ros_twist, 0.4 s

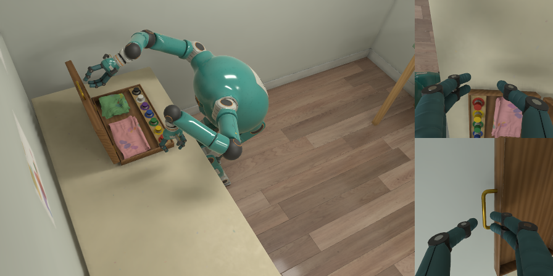R 714 64 370, 89 13 -43, -43 -7 -90, 21, tips 0 -20 145, 12 19 146, -12 18 147. L 419 368 157, -2 0 -100, 99 13 -2, 46, tips 0 32 145, 12 -31 147, -12 -31 146. Base. Camera 724 1380 1554, -27 -57 -78, -94 34 8

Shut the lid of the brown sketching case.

right_twist: {linear: {x: 0.078, y: 0.012, z: -0.032}, angular: {x: 0.00, y: 0.00, z: 0.00}}
right_gripper: {position: 0.017}
right_thumb: {thumb_x: 0.000, thumb_y: -0.002, thumb_z: -0.001}
right_index: {index_x: 0.000, index_y: 0.003, index_z: 0.000}
right_middle: {middle_x: 0.000, middle_y: 0.003, middle_z: -0.001}
left_twist: {linear: {x: 0.000, y: 0.000, z: 0.000}, angular: {x: 0.00, y: 0.00, z: 0.00}}
left_gripper: {position: 0.046}
left_thumb: {thumb_x: 0.000, thumb_y: 0.000, thumb_z: 0.000}
left_index: {index_x: 0.000, index_y: 0.000, index_z: 0.000}
left_middle: {middle_x: 0.000, middle_y: 0.000, middle_z: 0.000}
cmd_vel: {linear: {x: 0.000, y: 0.000}, angular: {z: 0.000}}
